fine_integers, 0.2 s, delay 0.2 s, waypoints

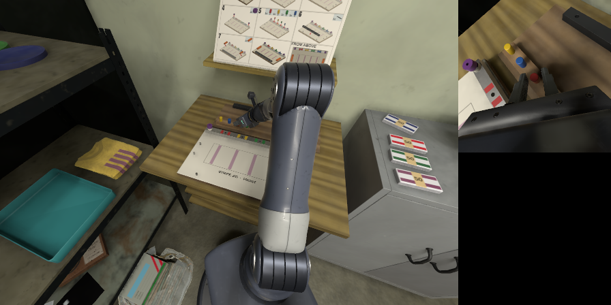R 649 -102 45, 64 32 -70, 44 -90 -1, 29. Base. Camera 16 131 601, 63 -18 -76, -28 -96 0
64920,-10193,4464,-26713,-6174,-11131,2861,0,0,0

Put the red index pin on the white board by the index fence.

64960,-10128,4561,-26841,-6113,-11127,0,-17,-29,-1
